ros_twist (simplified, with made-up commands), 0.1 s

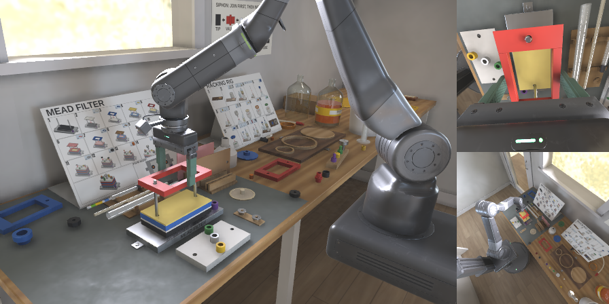R 527 260 145, 0 0 -100, 100 0 0, 95. Base. Camera -80 817 522, 58 -73 -36, -78 -63 3

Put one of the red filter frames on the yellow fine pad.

twist: {linear: {x: 0.002, y: 0.005, z: -0.173}, angular: {x: 0.00, y: 0.00, z: 0.00}}
gripper: {position: 0.082}
cmd_vel: {linear: {x: 0.000, y: 0.000}, angular: {z: 0.00}}
